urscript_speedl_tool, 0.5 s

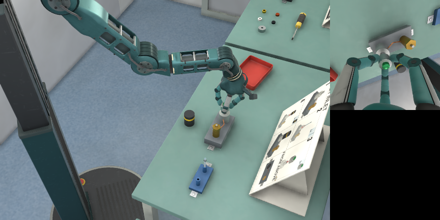R 174 1161 1048, -20 98 -5, -95 -21 -23, 29, tips 0 -24 153, 19 11 152, -19 11 152. Base. Camera 1272, -4 75 67, 100 5 0

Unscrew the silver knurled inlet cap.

speedl(in_tool([-0.002, 0.001, -0.001, -0.01, 0.21, -0.96]), a=5)
rq_move(236)
set_thumb([0.000, 0.023, -0.012])
set_index([-0.025, -0.016, -0.018])
set_middle([0.028, -0.014, -0.018])
set_base([0.000, 0.000, 0.000])
